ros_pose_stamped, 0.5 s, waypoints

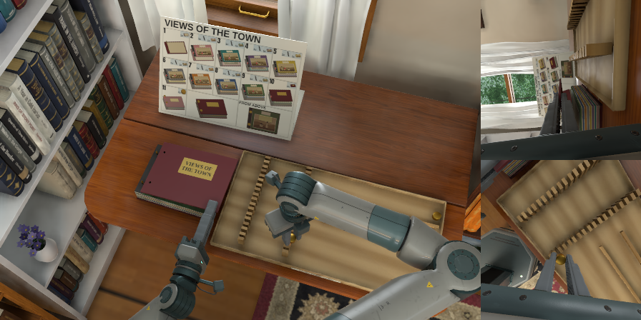R 391 -427 84, 0 0 -100, 13 -99 0, 21. L 542 -265 81, 80 -60 0, -4 -6 -100, 4. Base. Camera -27 -204 1305, 48 -12 -87, -32 -94 -4
right_pose: {position: {x: 0.3912, y: -0.4271, z: 0.0838}, orientation: {x: 0.998, y: 0.065, z: 0.000, w: 0.002}}
right_gripper: {position: 0.0210}
left_pose: {position: {x: 0.5416, y: -0.2650, z: 0.0807}, orientation: {x: -0.339, y: 0.620, z: -0.644, w: 0.293}}
left_gripper: {position: 0.0045}
base: {forward: 0.0000, left: 0.0000, turn_left: 0.000}

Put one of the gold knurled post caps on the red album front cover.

right_pose: {position: {x: 0.4605, y: -0.3800, z: 0.1177}, orientation: {x: 0.948, y: 0.317, z: 0.002, w: 0.000}}
right_gripper: {position: 0.0005}
left_pose: {position: {x: 0.5415, y: -0.2650, z: 0.0811}, orientation: {x: -0.337, y: 0.620, z: -0.645, w: 0.295}}
left_gripper: {position: 0.0003}
base: {forward: 0.0001, left: 0.0001, turn_left: 0.000}
